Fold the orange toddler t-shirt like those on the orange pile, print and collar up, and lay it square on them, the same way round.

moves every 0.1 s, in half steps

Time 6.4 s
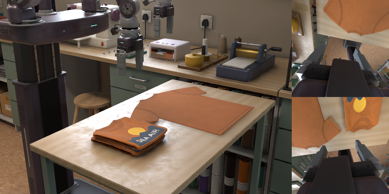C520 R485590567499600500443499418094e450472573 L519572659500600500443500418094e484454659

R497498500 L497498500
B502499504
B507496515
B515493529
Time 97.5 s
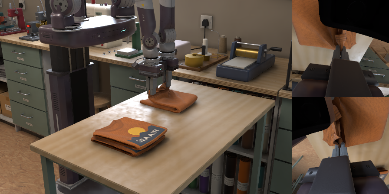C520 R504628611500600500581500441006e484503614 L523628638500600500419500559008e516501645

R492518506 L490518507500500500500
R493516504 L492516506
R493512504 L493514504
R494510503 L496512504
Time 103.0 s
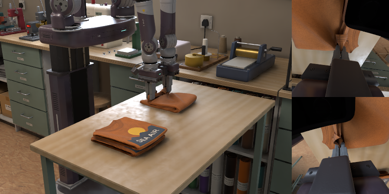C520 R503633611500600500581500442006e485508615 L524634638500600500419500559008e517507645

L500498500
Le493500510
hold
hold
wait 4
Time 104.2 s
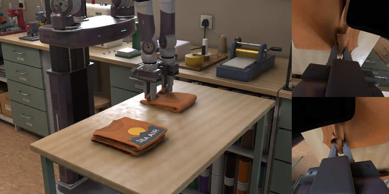C520 R502634612500600500581500441021e485508615 L523634638500600500419500559022e516507646

R492502506 L492500506
R492502506 L492500506
R490502507 L489500509
R489500509 L488500510
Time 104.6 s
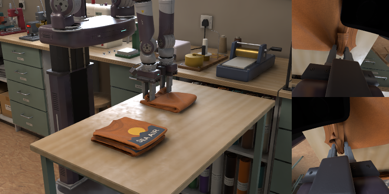C520 R501634613499600500581501441026e485508615 L522634640500600500420500559027e516507646

R486500509 L486502512
R486502509 L485502510
R486502509 L483502512
R488500510 L483500512
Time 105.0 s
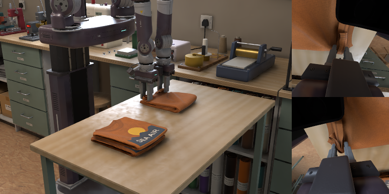C520 R498635615499600500581501441026e485508617 L519635642500600500419500559027e514507646

R488500510 L483500512
R486502509 L485500513
R486500509 L486500512
R488500510 L485500510
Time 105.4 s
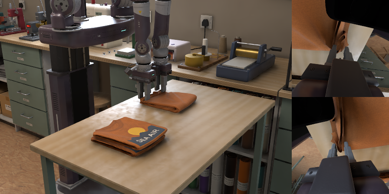C520 R495635617499600500581501441026e485508618 L516635644500600500420500559027e513508645

R488500510 L483500512
R485498510 L483500512
R485498510 L485500510
R486500509 L485498510
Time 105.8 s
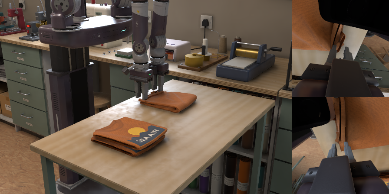C520 R492635619499600500581500441026e484508620 L512635646500600500420500559027e512508645

R488498510 L486498512
R489498509 L486498512
R493498504 Le439506585
Le440506586
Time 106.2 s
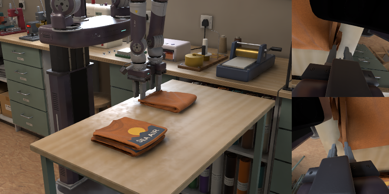C520 R491635620500600500581500441026e482508621 L510635648500600500420500559027e511508644

Le441506588
hold
R499500501
Le440506586
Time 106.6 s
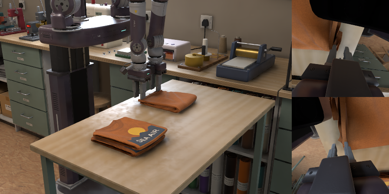C520 R490635620499600500581501441026e481508621 L510635648500600500420500559027e511508644

Le440506586
Le440506586
Le440506586
Le440506586
Le440506586
Le440506586
L497500500
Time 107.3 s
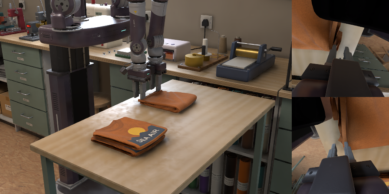C520 R490635620499600500581501441026e481508621 L510635648500600500420500559027e511508644

Le440506586
Le440506586
Le441506588
Le441506588
Le441506588
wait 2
R499490501 L496492502
R496484502 L496484502500498500500
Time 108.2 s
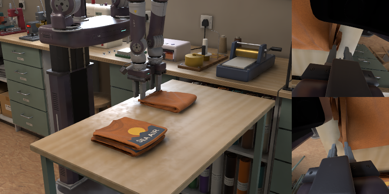C520 R490635620499600500581501441026e481508621 L510635648500600500420500559027e511507644

R494478503500500497500 L497478503
R496474502 L497474503
R497472500 L497472503
R497470500 L499470501
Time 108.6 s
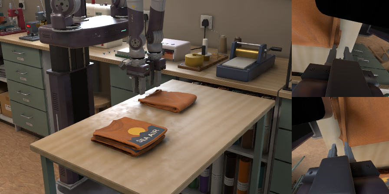C520 R490630620501600500581499441026e478503621 L509630648500600500419500559027e510502646

R497468497 L501470501
R497468497 L503470503
R497472494 L503470503
R497474494 L503472503
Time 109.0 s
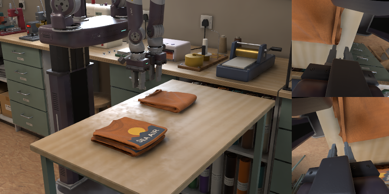C520 R490623619501600500581500441026e476497621 L510623649500600500419500559027e509496649

R497476494 L503478503
R498482496 L503482503
R499490499 L501490501
hold
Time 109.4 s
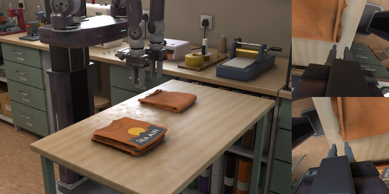C520 R490619618501600500581500441026e474493620 L511620649500600500419500559027e509492651

L499498501
hold
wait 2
B500500497
B499500488
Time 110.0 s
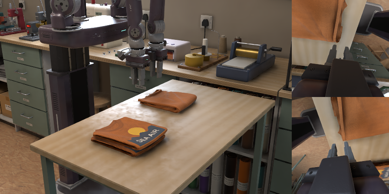C520 R489619618501600500581500441026e474493620 L511619649500600500419500559027e508492651

B497500476
R497498500 B496500464
L497498500 B495501453
B494501443
